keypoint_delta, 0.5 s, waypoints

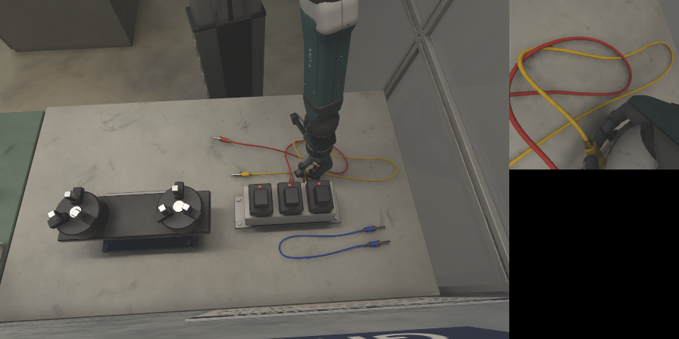R 135 804 314, -48 79 -37, 83 55 11, 3, tips 17 34 106, 19 58 107, 7 45 62. Base. Camera 844, -1 92 39, 100 1 0

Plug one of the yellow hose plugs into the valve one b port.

R496502498514495478506490477t503518490i503483490m500500500 B500500500
